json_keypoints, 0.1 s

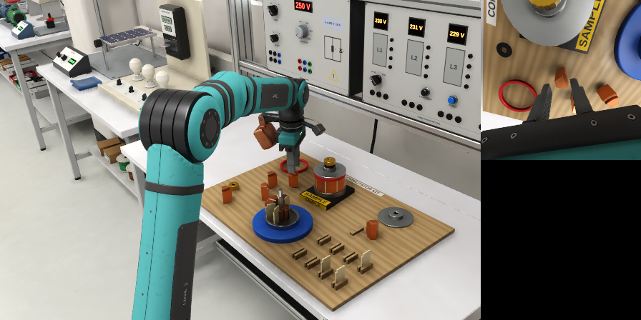R 668 488 84, 0 0 -100, -74 -67 0, 32. Camera 30 -612 796, 35 81 -47, 90 -44 -9
{"arm": {"points": [667.6, 487.8, 203.6, 687.0, 505.2, 83.7, 648.8, 470.7, 83.5]}}

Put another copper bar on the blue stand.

{"arm": {"points": [667.7, 487.5, 200.7, 687.4, 505.5, 80.9, 649.4, 470.7, 80.6]}}
